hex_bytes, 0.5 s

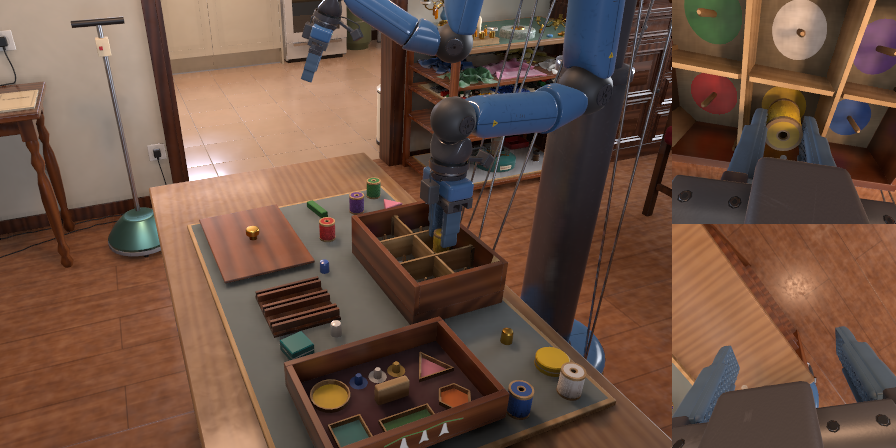R -76 414 1538, -33 94 3, 9 0 100, 94. L 186 563 940, -1 100 0, -37 0 93, 32. Base. Camera 1436, -1 50 87, 100 2 0

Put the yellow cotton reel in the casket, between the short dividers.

8008008008008008000008008038E38008008008C9800800800
